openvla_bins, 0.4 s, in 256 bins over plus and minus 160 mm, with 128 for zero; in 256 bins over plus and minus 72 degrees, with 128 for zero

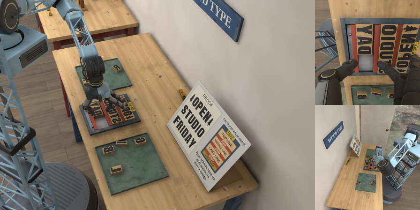R -286 25 1656, -3 70 72, 94 -23 26, 54, tips 0 -40 176, 30 118 163, 0 38 178, -30 117 163. Base. Camera 2139, 5 -71 -71

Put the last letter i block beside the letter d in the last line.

174 170 83 127 139 139 93 128 128 128 128 130 126 128 128 128 128 130 126 128 128 128
